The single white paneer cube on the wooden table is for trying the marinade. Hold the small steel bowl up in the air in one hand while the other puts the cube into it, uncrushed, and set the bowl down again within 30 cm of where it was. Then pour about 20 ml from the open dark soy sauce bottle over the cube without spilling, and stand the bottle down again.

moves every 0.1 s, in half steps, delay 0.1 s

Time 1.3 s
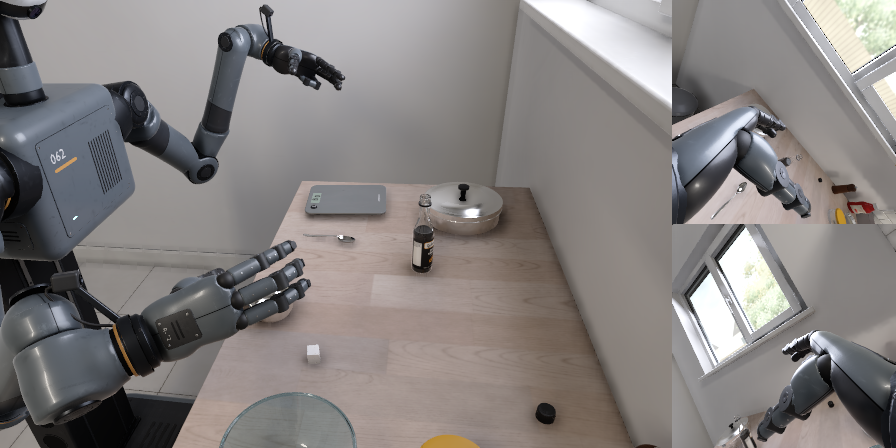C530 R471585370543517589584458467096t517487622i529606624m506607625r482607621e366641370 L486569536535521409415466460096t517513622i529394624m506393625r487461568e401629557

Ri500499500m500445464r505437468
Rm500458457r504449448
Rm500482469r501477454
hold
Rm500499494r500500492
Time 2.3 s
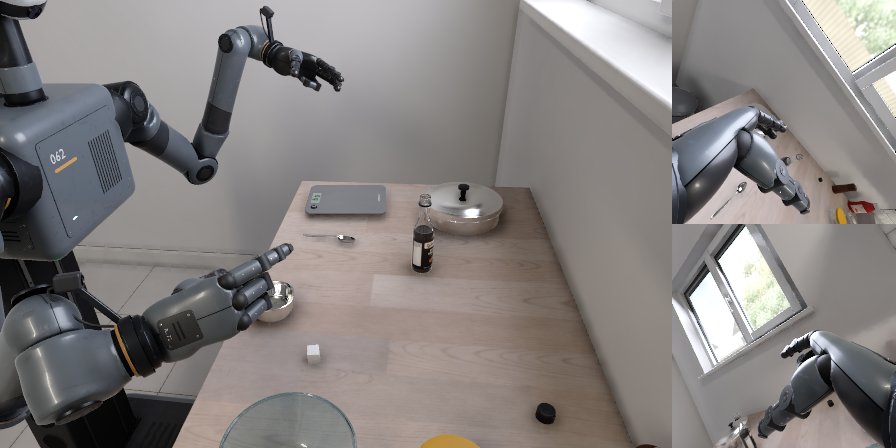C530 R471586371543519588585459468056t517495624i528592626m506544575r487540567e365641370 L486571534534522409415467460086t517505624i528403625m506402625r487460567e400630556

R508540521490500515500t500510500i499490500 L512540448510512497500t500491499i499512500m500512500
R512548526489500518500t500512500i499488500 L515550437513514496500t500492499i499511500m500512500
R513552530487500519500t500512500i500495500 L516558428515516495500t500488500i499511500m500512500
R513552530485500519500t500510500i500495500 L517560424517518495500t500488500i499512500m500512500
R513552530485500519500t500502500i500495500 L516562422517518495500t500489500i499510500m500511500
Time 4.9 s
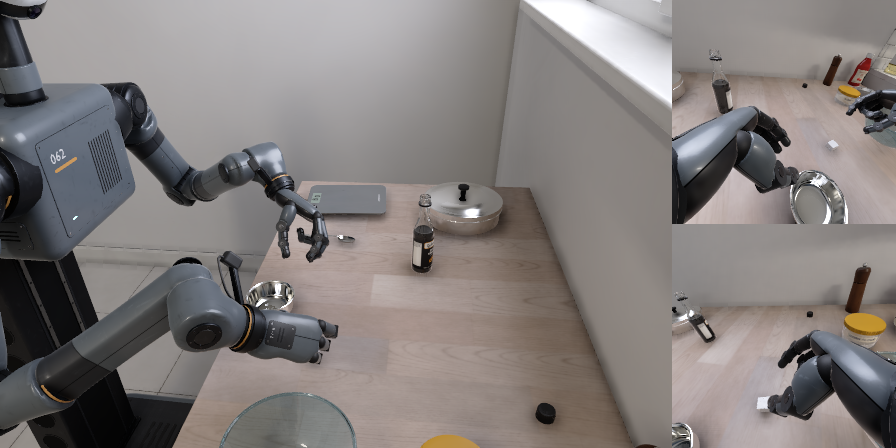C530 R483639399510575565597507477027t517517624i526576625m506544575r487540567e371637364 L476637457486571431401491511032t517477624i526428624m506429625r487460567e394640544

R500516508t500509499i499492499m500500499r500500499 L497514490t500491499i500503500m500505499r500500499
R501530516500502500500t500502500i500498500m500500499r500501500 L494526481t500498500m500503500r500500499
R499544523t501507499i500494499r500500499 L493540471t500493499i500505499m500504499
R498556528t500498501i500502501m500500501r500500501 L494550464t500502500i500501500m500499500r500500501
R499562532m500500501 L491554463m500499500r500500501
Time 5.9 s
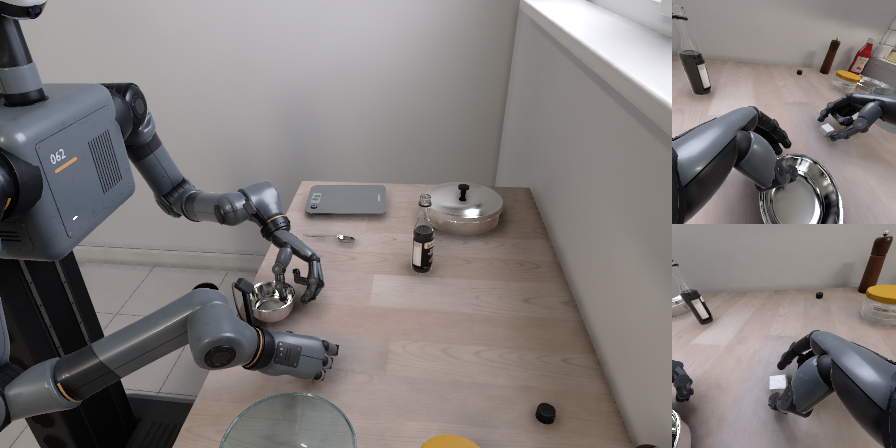C530 R483659409511576565597507475022t517520624i526573625m506544575r487540567e366642372 L473655444486572432401491511026t517474623i525432625m506432624r487460567e390644537

R501502502 L499502498
R500500500
hold
Rt500502500i500499500
Rt500504499i500498499 L500500500t500496500i500505500m500505500
R498502501t500510498i499491498m500500498r500500498
Rt500502500i500497500m500500499r500500499 Li500505500m500505500
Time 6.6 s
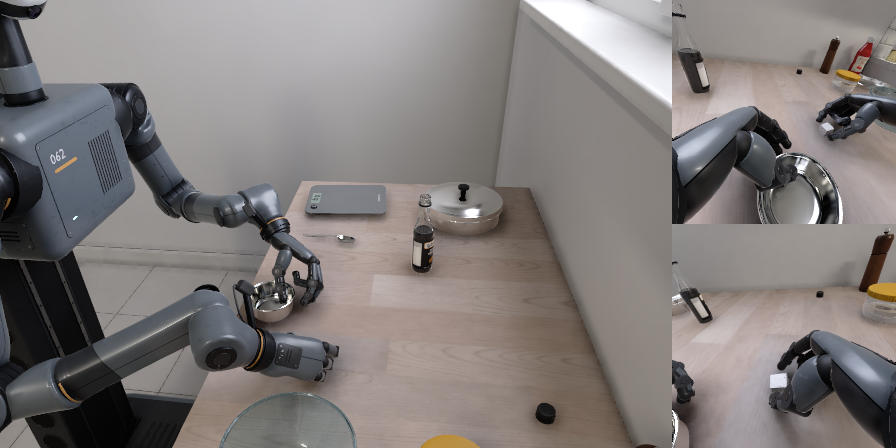C530 R483660409511576564597507475016t517524623i526570624m506544575r487540567e366642372 L473656444486572432401491511020t517472623i525435625m506435624r487460567e389644536

Rt501505499i500495499 Lt500497500i500505500m500505500
Rt501512497i499489497m500500497r500500497 Li500505500m500505500
Rt500498501i500502501m500500501r500500501 Lt500497500i500505500m500505500
Lt500497500i500505500m500505500
Rt500498501i500502501r500500502 Lt500497500i500505500m500505500
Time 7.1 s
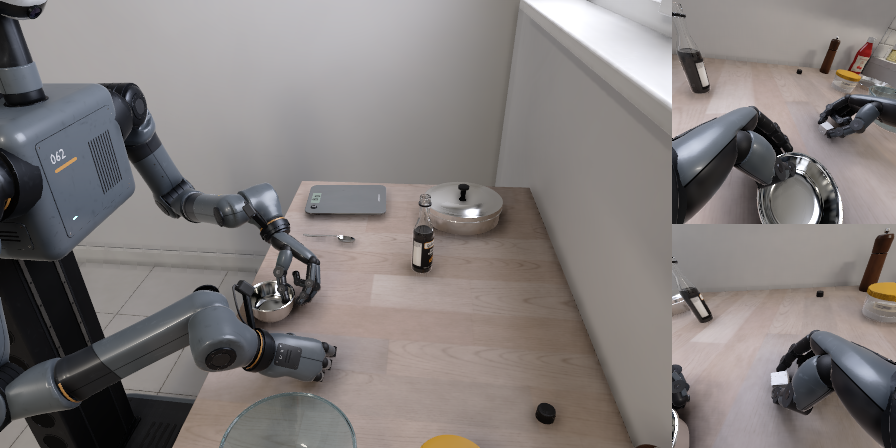C530 R483660410511576565597507475013t517526624i525568625m506544574r487540566e366642372 L473656444486572432401491511009t517468623i524442625m506443625r487460567e389644536

Rt500503499i500497499m500500499r500500499 Lt500497500i499506500m500505500
Rt500502500i500499500m500500501r500499500 Lt500497501m500505500
Rt500505500i500496500r500500501 Lt500496501m500503500
Rm500500501r500500501 Lt500498500
Rt500504500i500496500 L500500500502500499500t501492497i500506498m500504498r500500499
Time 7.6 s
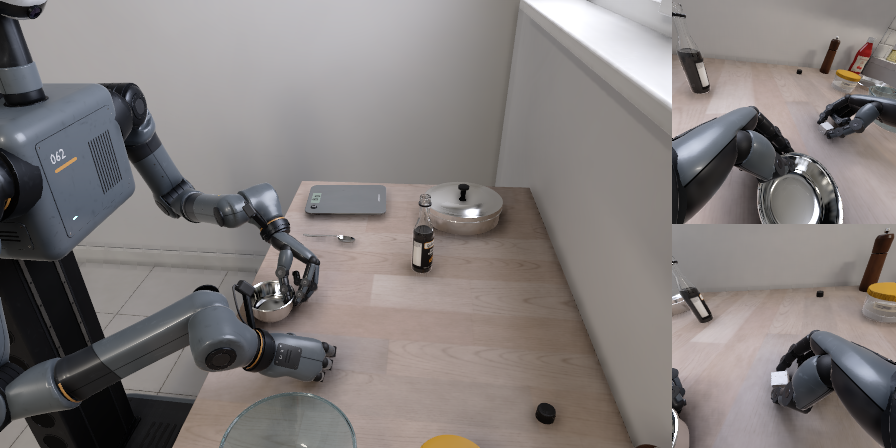C530 R483660410511576565597507475009t517529624i525565625m506544575r487540567e366642372 L473656444486571432401491511001t517465624i524447625m506448625r487460567e389644536

Rt500505500i500495500 Lt502481492i499512495m500509495r500500497
Rt500506500 Lt504471486i499517492m500514491
Rt500507499i499493499 Lm500513492r500500497
R500502500t500506499i499495499 Lt504471487i499517493r500500497
Rt501507498i500493498m500500497r500500498 Lm500513493r500500497
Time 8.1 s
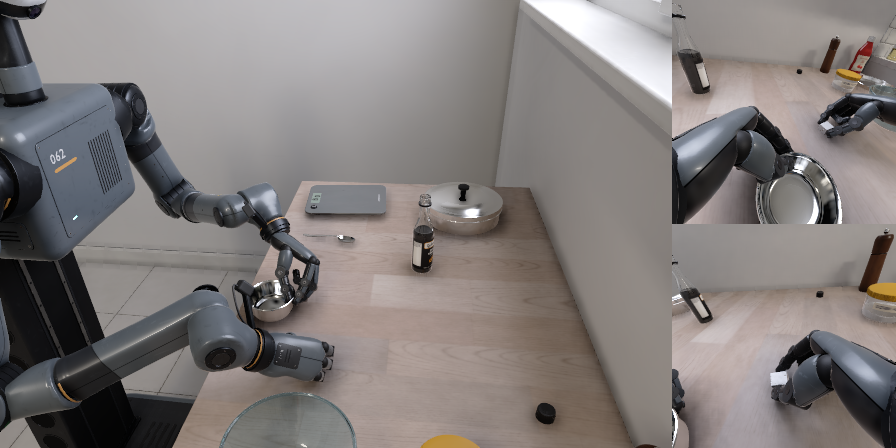C530 R483660409511576565597507475007t516530625i525564626m506544575r487540567e366642372 L473656444486572432401491511000t517462623i524449625m506450624r487460563e389644536

Rr500500497 Lr500500497
Rm500500497r500500497
Rm500500497r500500498 Lm500513492r500500497
Rr500501498
hold
R500500500 Lr500499499
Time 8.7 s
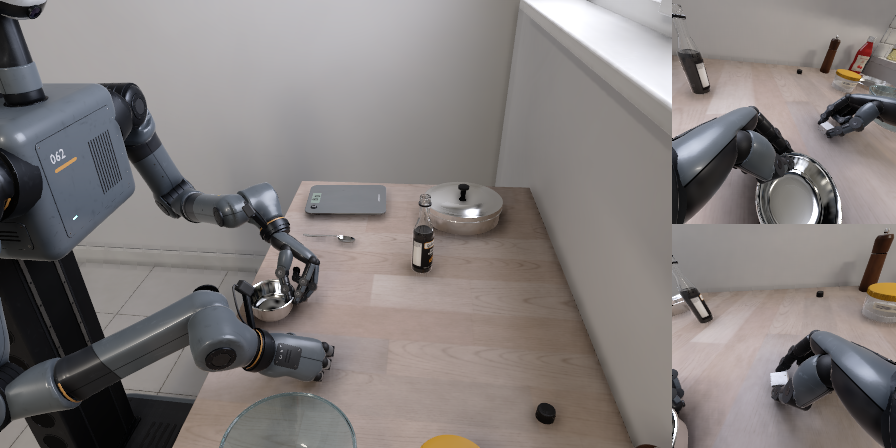C530 R483660409511576565597507475007t517530624i525563625m506544570r487541563e366642372 L473656444486572432401491511000t517463623i524449625m506450624r487460558e389644536

R500498500
hold
Li499517492r500499499
hold
hold
R500492500 L502494499
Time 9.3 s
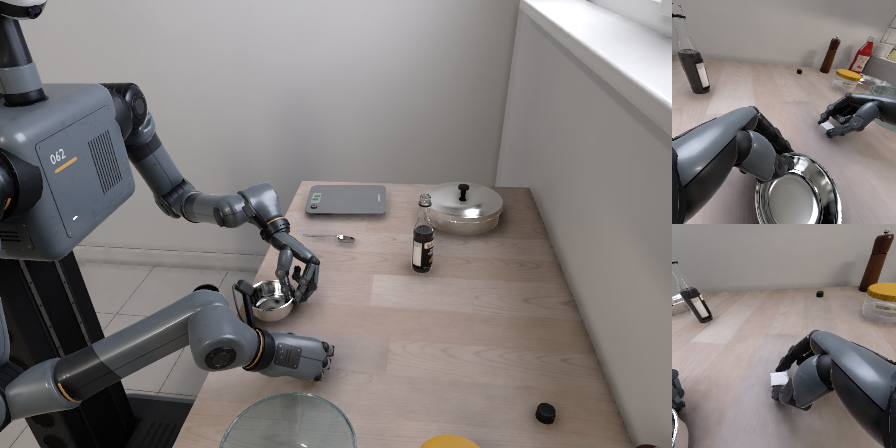C530 R483660409511576565597507475007t516530624i525563625m506544570r487541562e366642372 L473656444486572432401491511000t517463623i524449625m506450624r487458557e389644536

R500480500 L503486497500498500500
R500462500494500500500 L510474491500496500500
R498444501488502502500 L520466482500492500500
R499422502482504501500 L535460471500486500500
R499408504473506502500 L549456460500480500500
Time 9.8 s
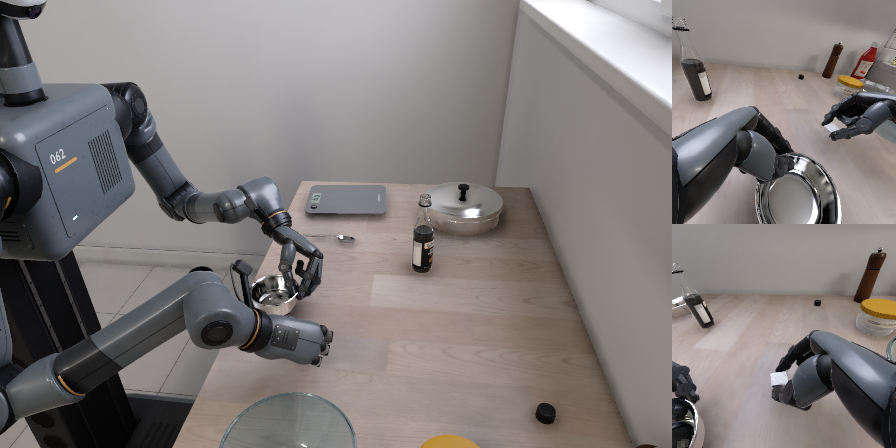C530 R482647409512581558596505473006t516530624i525563625m506544570r487541562e370640370 L478649440490572431400491505000t517463623i524449625m506450624r487458557e395645530

R500402506470508503500 L559456451501476502500
R500404508470508505500 L561460446499476502500e566488441
R505422517474506504500 L557464452500478500500e570478461
R509446529480504502500 L547470461500480500500e563474473
R512472534488502502500 L532478474500486500500e547478484
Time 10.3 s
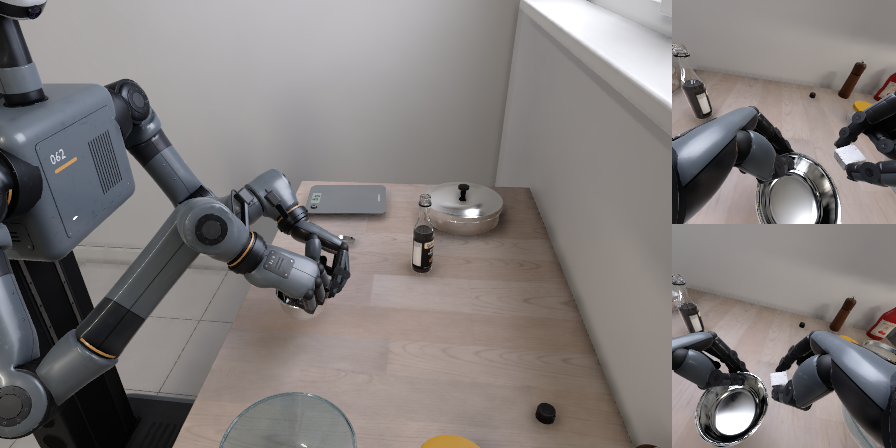C530 R483626412513593535594500466006t516531624i525563625m506544570r487541562e389634367 L494638427504572431402490484000t517463623i524449625m506450624r487458557e412641516

R513492536494500502500 L520486484500490500500e531484493
R509502531 L510494493
R506504521
L500498500
R501500504
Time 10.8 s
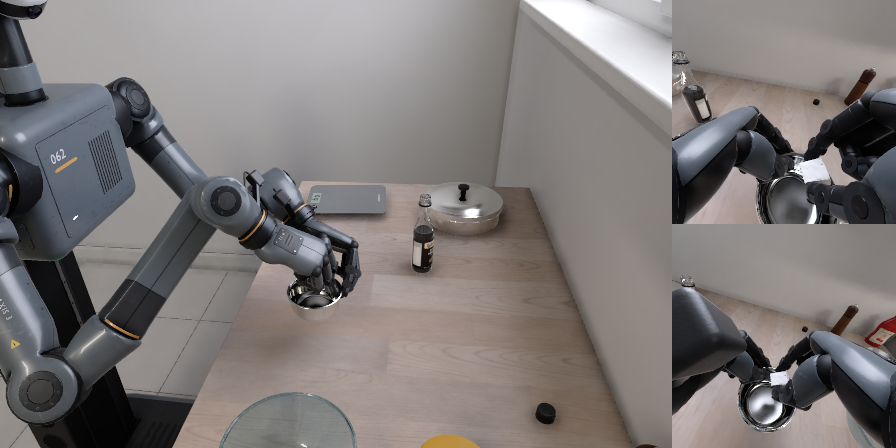C530 R485626419512594532594500466006t516531624i525563625m506544570r487541562e394632370 L497636425507572431403490480000t517463623i524449625m506450624r487458557e416639515

hold
hold
R498508501498500501500
R494518502496500501500
R492530500494500502500
R492538502494502502500
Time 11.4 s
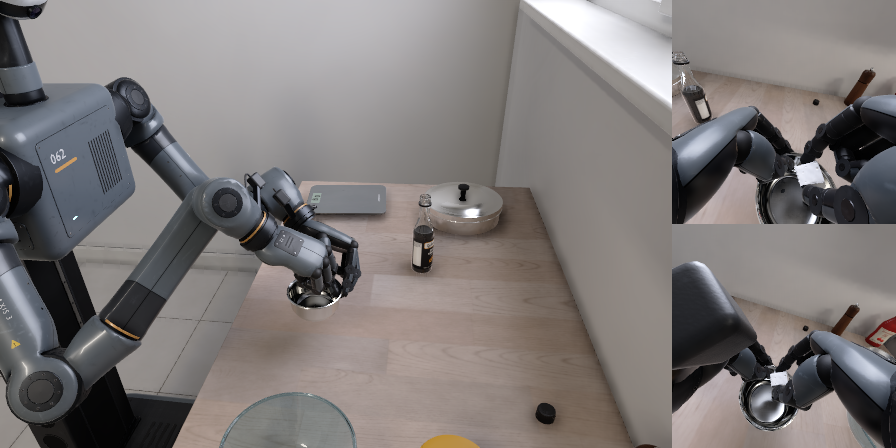C530 R485628419511595530594500466006t516531624i525563625m506544570r487541562e393633370 L497636424507572431403490480000t517463623i524449625m506450624r487458557e416639515

R494542502495502504500
R496536501
R498526501
R498514501 Lt504471486m500512493r500499500
R500506500
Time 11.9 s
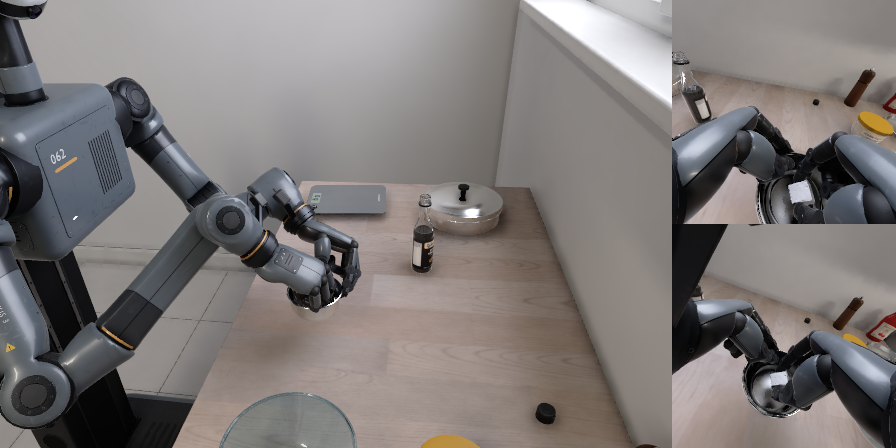C530 R484637419510596528594500465006t516531624i525563625m506544570r487541562e389635370 L497636424507572431403490480000t517463623i524449625m506450624r487458557e416639515

R500502500
hold
hold
Rt501506499i500495499
Rt501501499i500499499m500500502r500499502
Rt500496499i500503499r500499504
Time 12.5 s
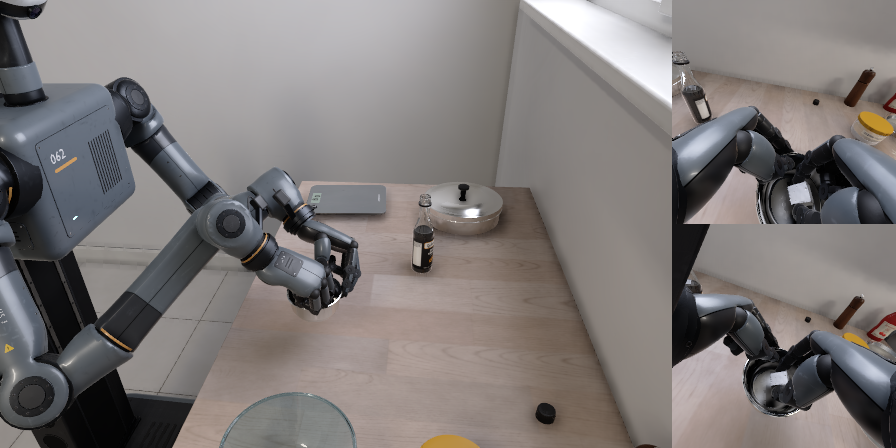C530 R484638419510596528594500465007t516531624i525563626m506544570r487541562e389635370 L497636424507572431403490480000t517463623i524449625m506450624r486457557e416639515

Rt500494499i500504499m500500502
Rt500494500i500505500m500500503
Rt500497500i500503500m500500503r500500501
Rm500501504
hold
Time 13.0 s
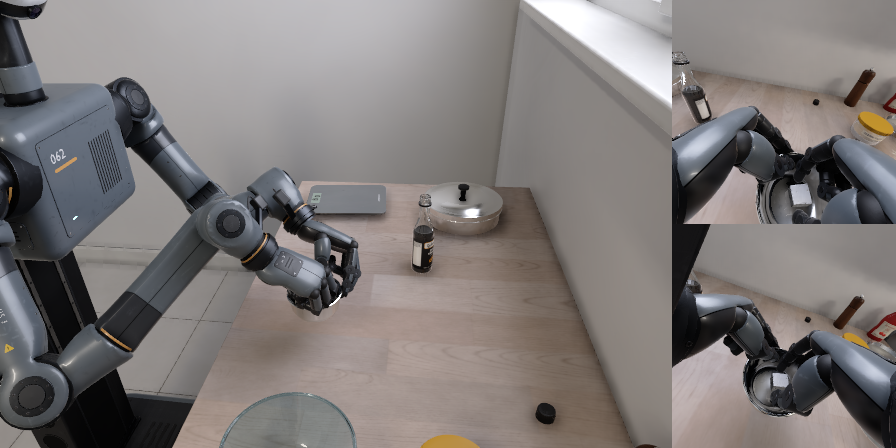C530 R484638419510596528594500465015t516524624i525568625m506544574r487540566e389635370 L497636424507572431403490480000t517463623i524449625m506450624r486457557e416639515

R500498500
R500496500m500500501
R497486497m500499500
R495472491m500499499
R492460479 L503502503
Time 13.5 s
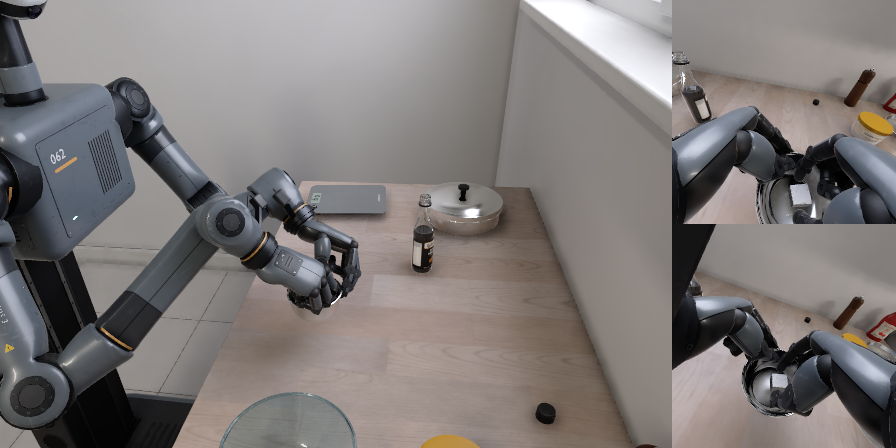C530 R483636419510596528594500465015t516525623i525569625m506544577r487540567e390634370 L497636424507572431403490480000t517463623i524449625m506450624r486457557e416639515

R487452464m500500499 L511504507
R485452448503504497500 L523512514500498500500
R481460437508510493500 L540520522500496500500
R482468432512514492500 L557526531500494500500
R486472433516518491500 L573532541500494500500
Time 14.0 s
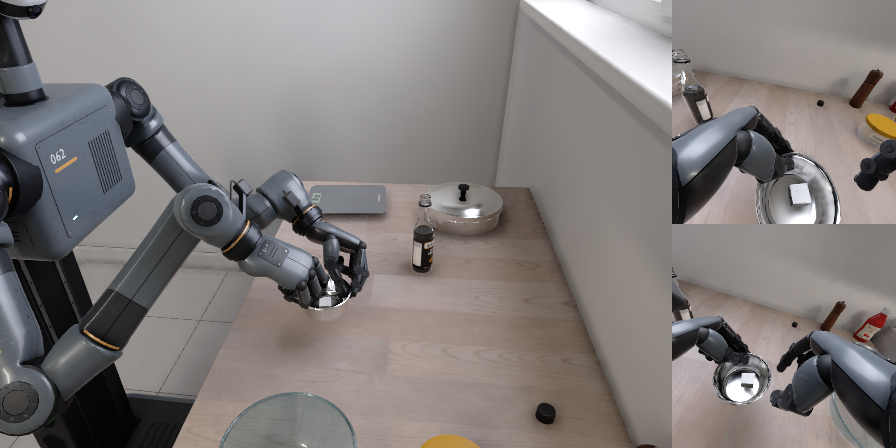C530 R480625408514594530592499462015t516524623i525569625m506544575r487540567e387634366 L502639427508572431403490478000t517463623i524449625m506450624r486457557e417638516

R491474434517522489500 L578540546500494500500
R491476436519524486500 L579540548500494500500
R492476438521524485500 L571538542500494500500e523484508
R490476438521524485500 L556534533500494500500e520486504
R491480442519524488500 L538530524e511492501
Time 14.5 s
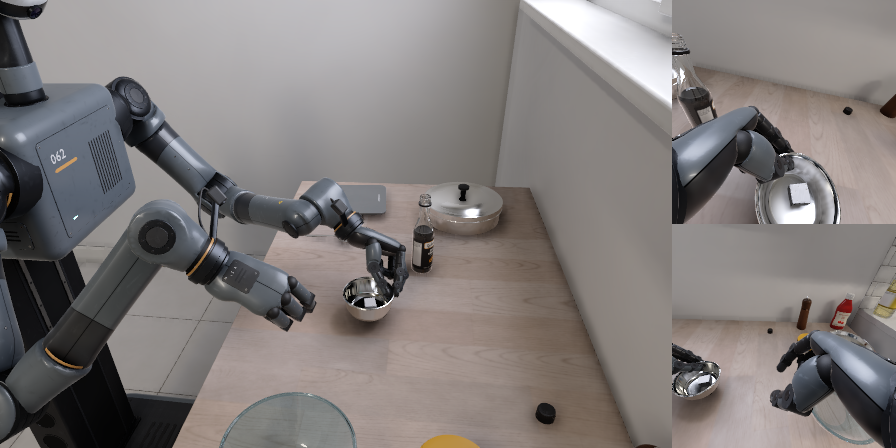C530 R478617390531585542582497443015t516524623i525569625m506544575r487540567e376637367 L523649439511572431404489474000t517463623i524449625m506450624r486457557e423634518

R493482450517522489500 L522524512e504496499
R495484462514516492500 L510518505
R496490474508510493500 L502510501500498500500
R498494486503506497500 L498506501
L498502501
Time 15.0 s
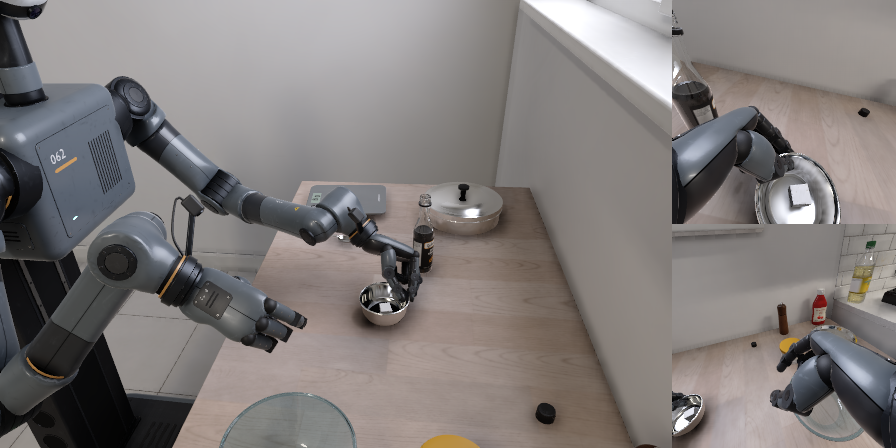C530 R477612377547575547571499430015t516524623i525569625m506544575r487540567e371640370 L529655442512572431405489471000t517463623i524449625m506450624r486457557e424633518

R500500500
Lt506471486i499517492m500512494
hold
L500500500t503485495i499509497m500506497
Lt499500500i500501500m500500499
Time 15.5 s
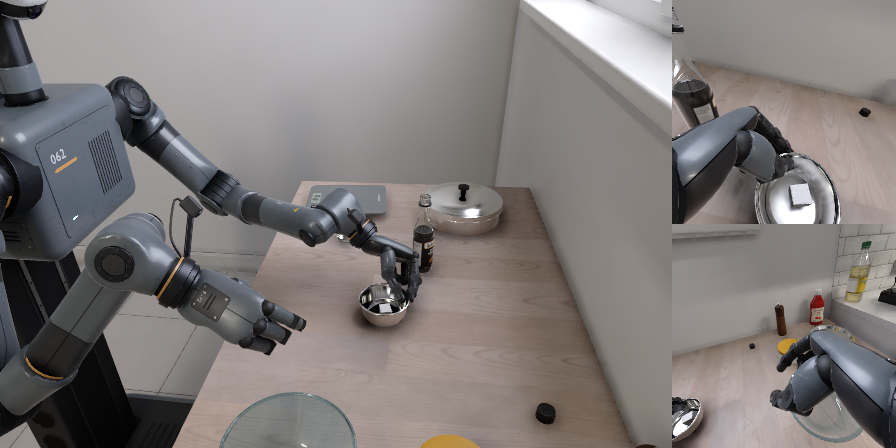C530 R477612377547575547571500429015t516524623i525569625m506544575r487540567e372640370 L529656442513572432405489471000t517463623i524449625m506450625r486457557e424633518

Lt499501500i500499500m500499500
Lt500501499i500497500m500499499
Lt500501500i500497500m500498500
Lt500501500i500495501m500497500
Lt500507500i501486500m500489501r500501504
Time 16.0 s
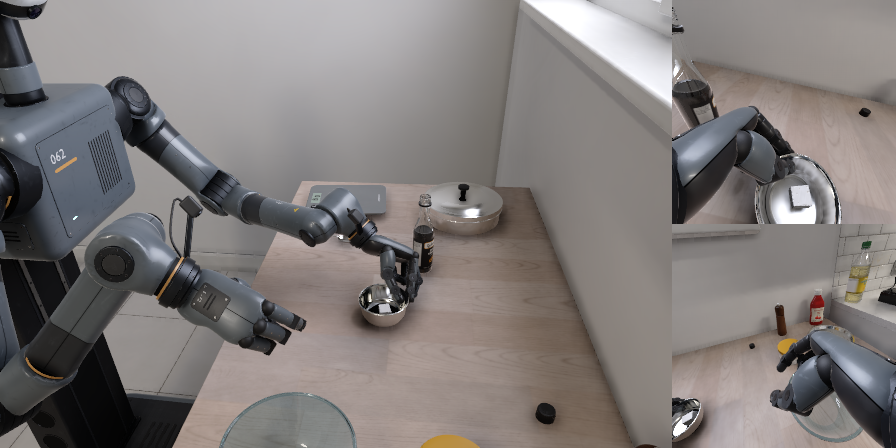C530 R477612377547575547571500429015t516524623i525569625m506544575r487540567e372640370 L529656442513572432405489471002t517467624i524449625m506447624r486457557e424633518

Lt500514499i502478498m500484500r500501505
Lt500517500i502479498m500484500r500501505
Lt500517500i502482499m500482500r500501505
Lt500517500i502484501m500482500r500501504
Lt500517500i502484501m500481500r500501504
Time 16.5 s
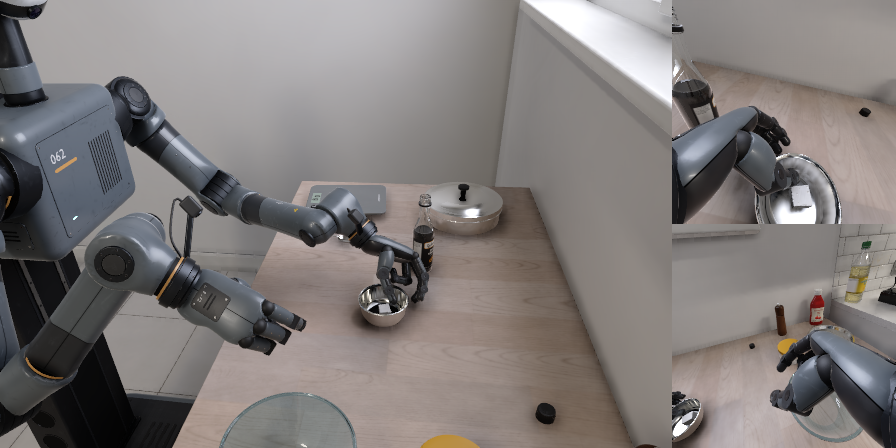C530 R477612377547575547571500429015t516524623i525569625m506544575r487540567e372640370 L529656442512572432405489471041t517484624i526425624m506428625r487459563e424633518

Lt500510500
Lt500504500
hold
hold
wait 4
L501496502
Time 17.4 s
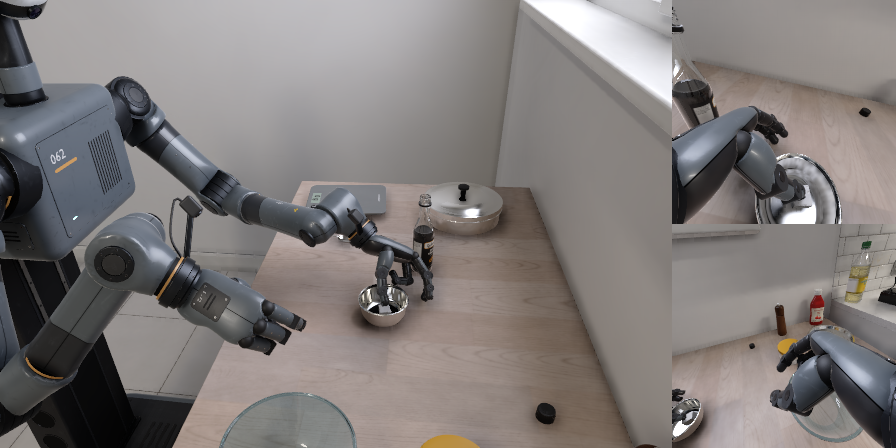C530 R477612377547575547571500429015t516524623i525569625m506544575r487540567e372640370 L529656442513572432405489471072t516498624i528409625m506409625r487460567e424633518

L499492504
L498482507
L496470514
L488462524499500498500
L479458535497500497500
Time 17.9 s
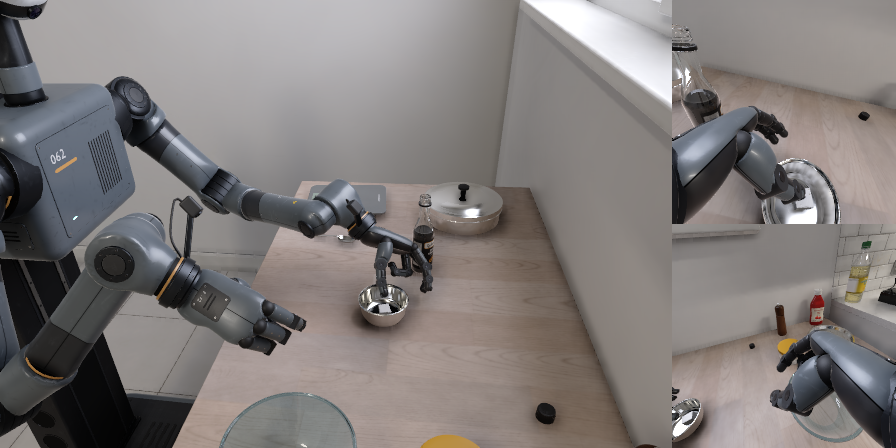C530 R477612377547575547571500429015t516524623i525569625m506544575r487540567e372640370 L527650446513572431405490471072t516498624i528409625m506409625r487460567e424633521

L469462549494498495500
L458474561493496496500
L448484570490494495500e436522559
L441490574489494493500
L448496576489494491500
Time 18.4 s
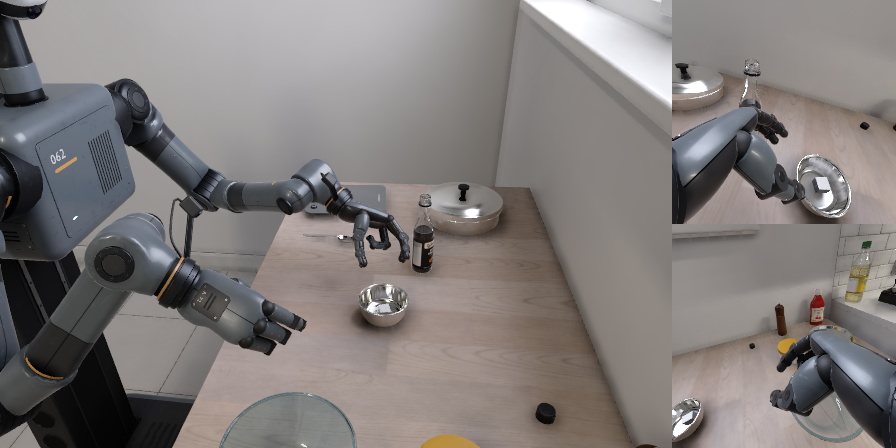C530 R477612377547575547571500429015t516524623i525569625m506544575r487540567e372640370 L517643461519566428406493468072t516498624i528409625m506409625r487460567e413637531

L465496573489494491500
L495496568489494491500
L526498565489494491500
L550500562489494491500
L568498561489492493500
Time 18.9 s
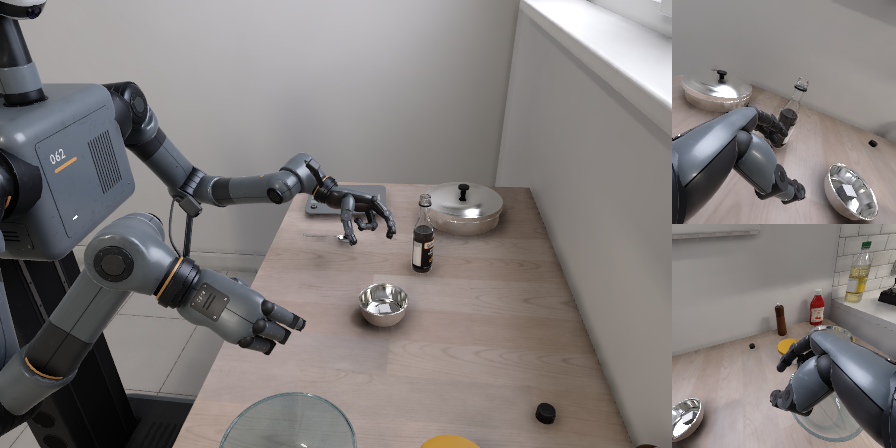C530 R477612377547575547571500429015t516524623i525569625m506544575r487540567e371640370 L517641481530556423407498462072t516498624i528409625m506409625r487460567e399639543

L572496554489492493500
L566496545489494493500
L551498537494496493500e528484508
L533498526496496495500e519488507
L517498514
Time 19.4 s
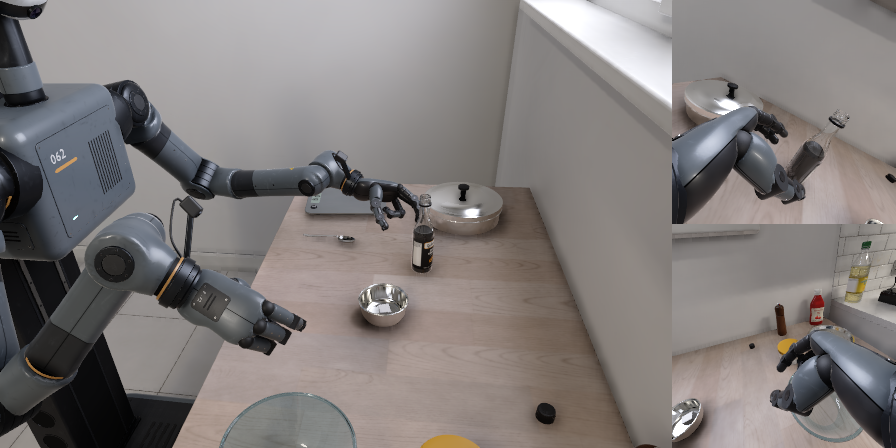C530 R477612377547575547571500429015t516524623i525569625m506544575r487540567e371640370 L532640492537548420409500458072t516498624i528409625m506409625r487460567e406635544

L506500505
hold
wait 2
Li500499500
Lt500503500i500495500m500497500r500501505
Lt500509500i501492500m500492500r500499524
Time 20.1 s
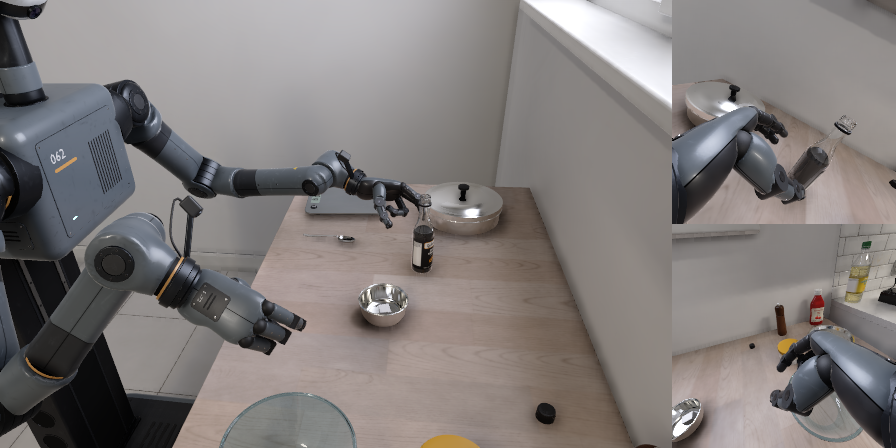C530 R477612377547575547571500429015t516524623i525569625m506544575r487540567e371640370 L534640493538547420409500458073t516498624i528409625m506409625r487460567e407635544

Lt500513499i501487499m500487500r499473549
Lt501511498i501492499m500487500r496446549
Li501494499r495437527
hold
Lr498481498
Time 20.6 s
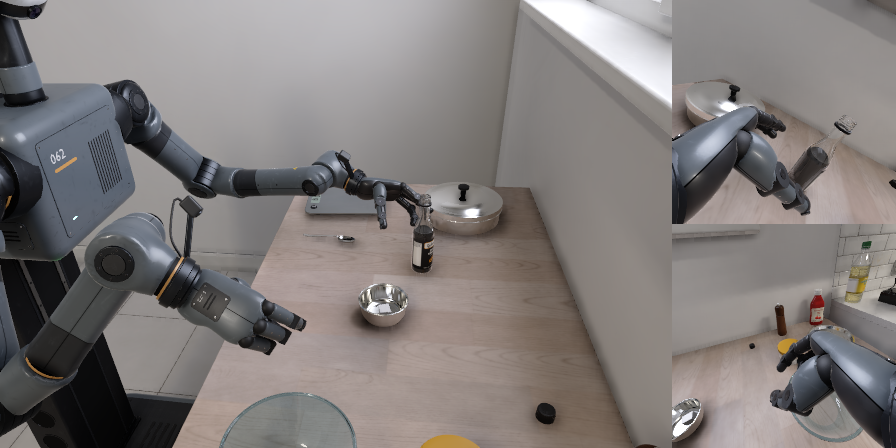C530 R477612377547575547571500429015t516524623i525569625m506544575r487540567e371640370 L534640493538547420409500458096t517512622i529395624m506393625r483404623e407635544

Lr499493499
L501500498t500490502i500503501m500503500r500503500
L504502493t500485502i499509501m500509500r501510500
L508506483t500484501i499511500m500512500r501511500
L514512471t500495500i499510499m500512500r501511499
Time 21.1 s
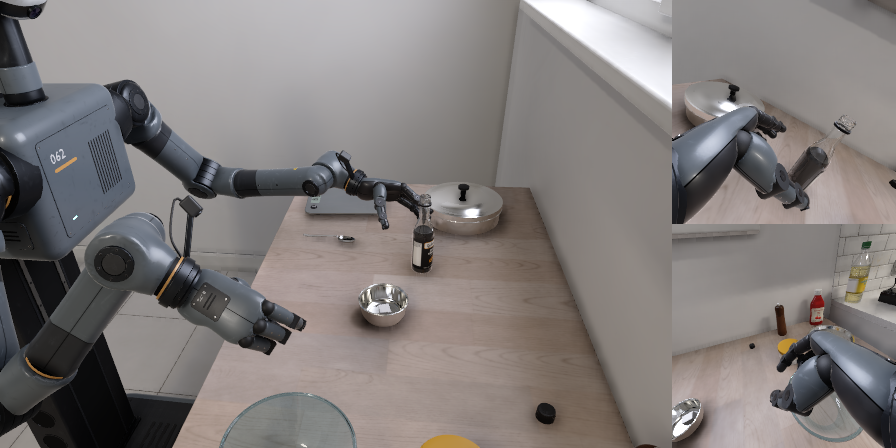C530 R477612377547575547571500429015t516524623i525569625m506544575r487540567e371640370 L534641492538547420409500458084t517501624i528403626m506399625r483401621e408635543

L518516461t500496500i499507499m500511500r501509500
L520518456498498501500t500492500i500502500m500502500
L522516454t500484500i500506501m500503500r500503500
L519514459t500498500i500502500m500501500
L514510469t500505500i500501500m500503500
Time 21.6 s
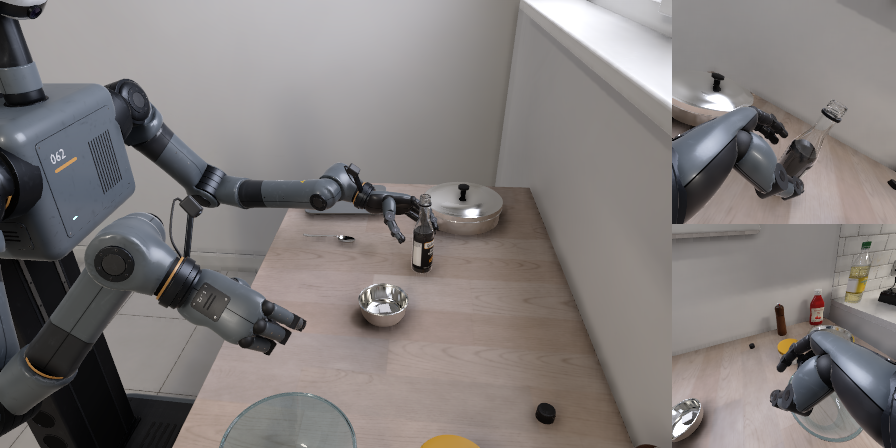C530 R477612377547575547570500429015t516524623i525569625m506544575r487540567e371640370 L540645481538546420410500457059t517487624i527413625m506410625r484412621e414637532

L507504481
L504502493
hold
hold
L500500500r500501500
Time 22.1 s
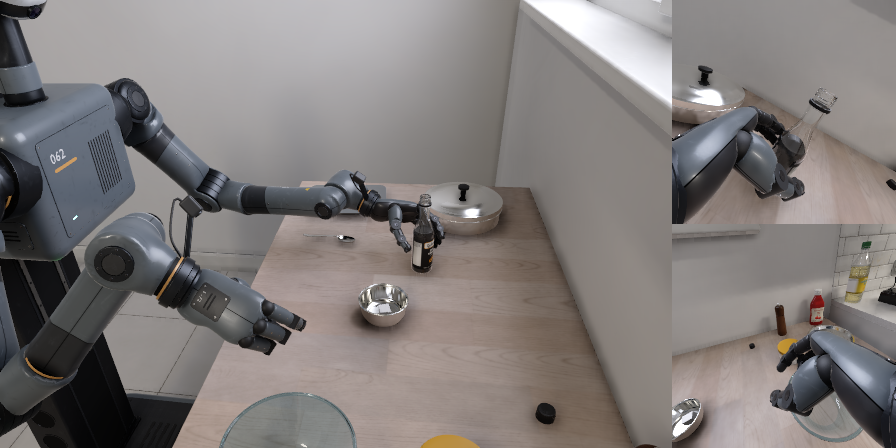C530 R477612377547575547571500429015t516524623i525569625m506544575r487540567e371640370 L541646477538546420410500457066t517494624i527413625m506412625r484412621e415637529

Lt500496500i500505500m500505500r500505500
hold
Lt500496500m500505500r500505500
Lt500496500i500505500m500505500r500505500
Lt500496500i500505500m500505500r500505500
Lt499496500i500505500m500505500r500505500
